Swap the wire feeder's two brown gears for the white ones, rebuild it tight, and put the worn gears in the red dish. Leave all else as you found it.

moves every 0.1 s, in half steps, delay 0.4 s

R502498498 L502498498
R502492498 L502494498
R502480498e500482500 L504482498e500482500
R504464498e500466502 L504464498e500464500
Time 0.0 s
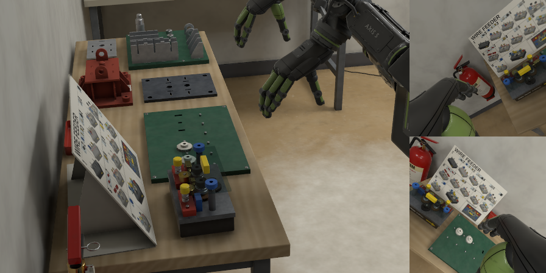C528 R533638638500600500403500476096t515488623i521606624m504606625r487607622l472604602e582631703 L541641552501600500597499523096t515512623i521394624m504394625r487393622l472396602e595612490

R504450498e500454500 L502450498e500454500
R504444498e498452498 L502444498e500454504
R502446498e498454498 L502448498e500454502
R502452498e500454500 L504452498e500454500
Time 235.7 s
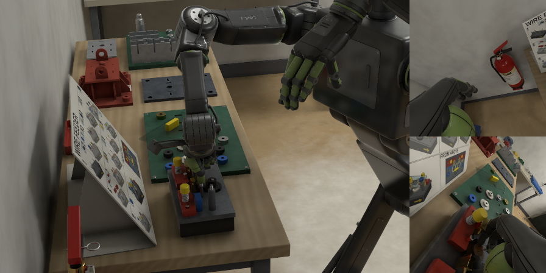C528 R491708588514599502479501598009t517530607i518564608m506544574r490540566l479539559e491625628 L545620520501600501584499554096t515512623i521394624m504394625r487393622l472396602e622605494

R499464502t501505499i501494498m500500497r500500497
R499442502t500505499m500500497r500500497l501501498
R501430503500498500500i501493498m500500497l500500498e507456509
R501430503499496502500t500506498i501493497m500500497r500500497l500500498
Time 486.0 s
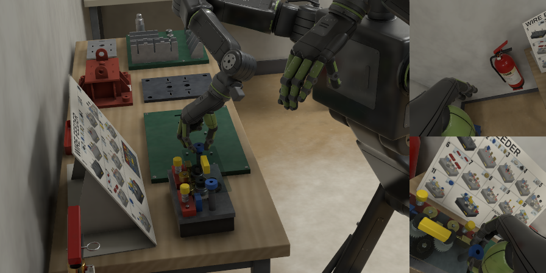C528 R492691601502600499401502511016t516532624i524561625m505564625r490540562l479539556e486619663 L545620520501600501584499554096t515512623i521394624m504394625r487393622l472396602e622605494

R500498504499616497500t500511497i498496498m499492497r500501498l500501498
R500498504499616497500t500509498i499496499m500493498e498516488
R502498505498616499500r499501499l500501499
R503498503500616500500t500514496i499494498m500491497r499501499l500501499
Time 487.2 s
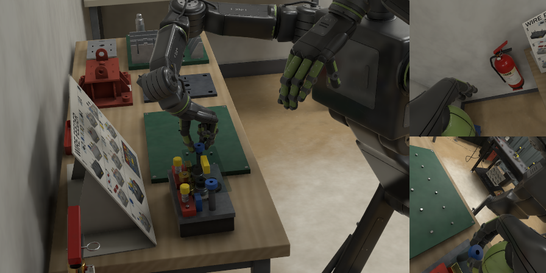C528 R491691602500600498590501543018t515530624i524561625m506565626r490543556l478542551e485626662 L545620520501600501584499554096t515512623i521394624m504394625r487393622l472396602e622605494

R502498501498614499500t501518494i499493498m499489496
R503496499498608499500t502515495i499495498m500490496
R501496498498600499500t503517495i499494498m500488496e531480564
R501496498498576499500t506519494i498494498m499486495
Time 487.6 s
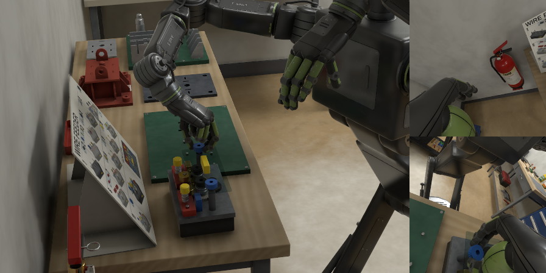C528 R492691603499600499592500461018t514530624i524561625m506565625r490543556l478542551e488626682 L545620520501600501584499554096t515512623i521394624m504394625r487393622l472396602e622605494

R499496497498540499500t507520493i498494498m499485494
Rt509520494
Rt510518494i498495498m499486494
Rt510518495
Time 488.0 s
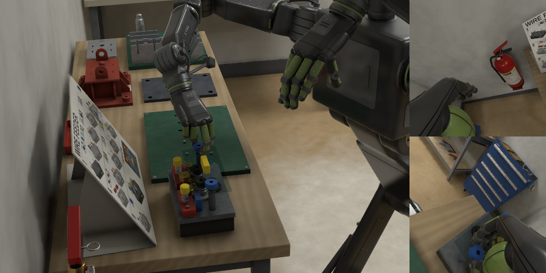C528 R493691602500600499540499408018t510531623i524560625m507566626r490543556l478542551e494623696 L545619520501600501584499554096t515512623i521394624m504394625r487393622l472396602e622605494

Rt506510497i499497499m499493497
Rt500501500i500499500m501499500
Rt499498500i500502500m501502500
Rt500496500i500504500m501504500
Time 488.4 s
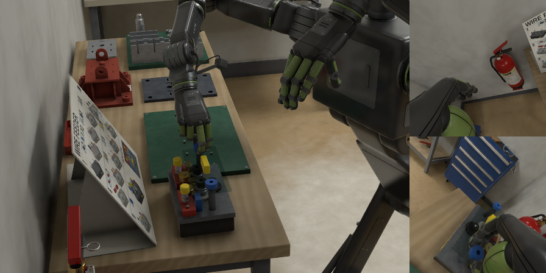C528 R493691602501600499530499405017t510530623i524560624m506565626r490543556l478542551e495623696 L545620520501600501584499554096t515512623i521394624m504394625r487393622l472396602e622605494

Rt502495500i500508500m500505500r500499502l500499501
Rt504495500i499508500r500497503l500498504
Rt504498501m499501500r500498506l501497504
Rr500500504l501499505
R504490502t502500500r500500503
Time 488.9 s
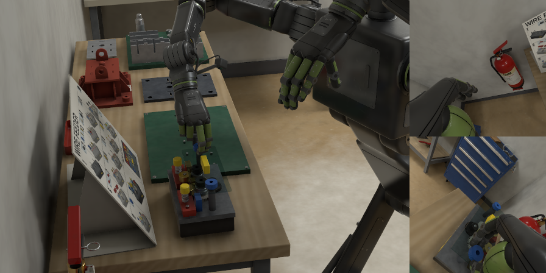C528 R492690602501600498530498405024t509527624i525563625m507568626r490543556l478542551e495623696 L545620520501600501584499554096t515512623i521394624m504394625r487393622l472396602e622605494

R504474502i500500501r500500502l500500502
R503454503500498500500t501500500r500500502l500500502
R507436505502490501500r500500502
R515426511502478501500i500499500r500500502l500500502
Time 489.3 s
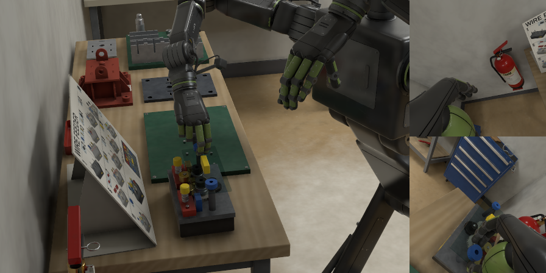C528 R492690602500600499530499405032t513524624i524570625m506571626r490541562l479539556e495623697 L545620520501600501584499554096t515512623i521394624m504394625r487393622l472396602e622605494

R530426522500468500500r500500502
R544436534500462500500
R560448548500458500500r500499501
R567464553500458500500
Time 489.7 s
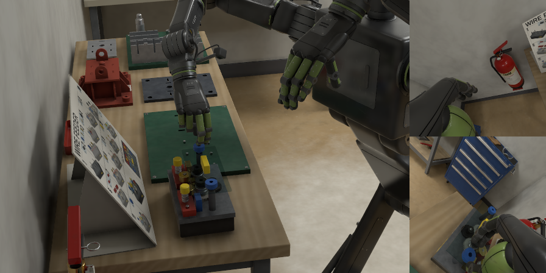C528 R493680603500600499535499406032t515524624i524570626m506571626r490541564l478539558e496620698 L545620520501600501584499554096t515512623i521394624m504394625r487393622l472396602e622605494

R564480549500466500500
R554490541501474498500
R543496532503482499500
R528498521503490499500
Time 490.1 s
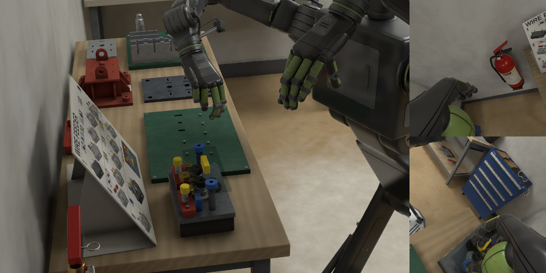C528 R503667611499600498560499420032t515524624i524570626m506571626r490540566l478539559e500620704 L545620520501600501584499554096t515512623i521394624m504394625r487393622l472396602e622605494

R513498510500496500500e507494505
Re504494502
hold
hold
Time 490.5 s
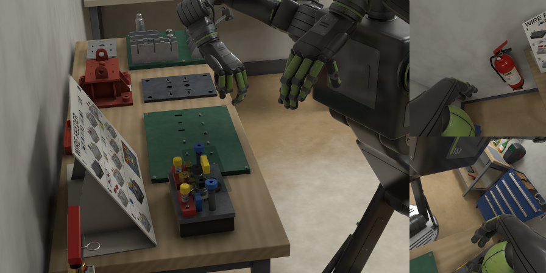C528 R513666619499600499573500431032t515524624i524570626m506571626r490540566l478539559e502622708 L545620520501600501584499554096t515512623i521394624m504394625r487393622l472396602e622605494

hold
hold
hold
hold
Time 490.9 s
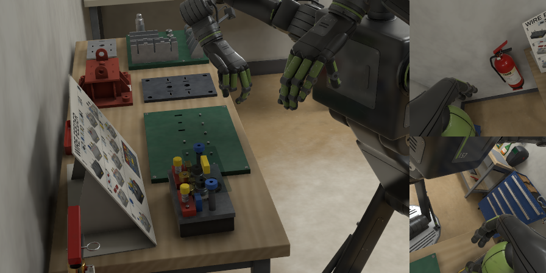C528 R514665620499600499573499432032t515524624i524570626m506571626r490540566l478539559e503622708 L545620520501600501584499554096t515512623i521394624m504394625r487393622l472396602e622605494

hold
hold
hold
hold
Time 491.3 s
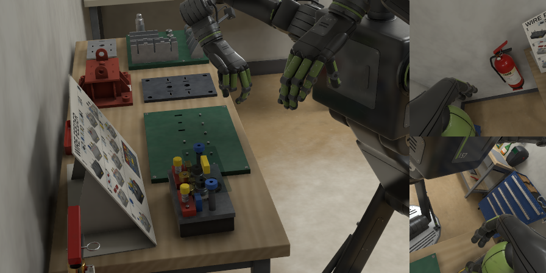C528 R514665620499600499573499432032t515524624i524570626m506571626r490540566l478539559e503622708 L545620520501600501584499554096t515512623i521394624m504394625r487393622l472396602e622605494

hold
hold
hold
hold
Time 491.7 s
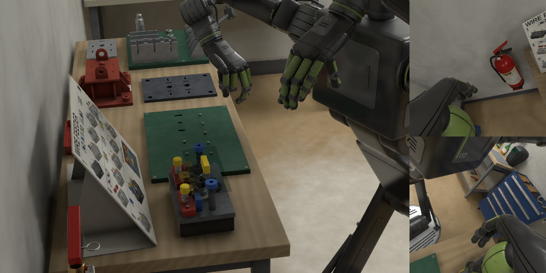C528 R514665620499600499573499432032t515524624i524570626m506571626r490540566l478539559e503622708 L545620520501600501584499554096t515512623i521394624m504394625r487393622l472396602e622605494

done
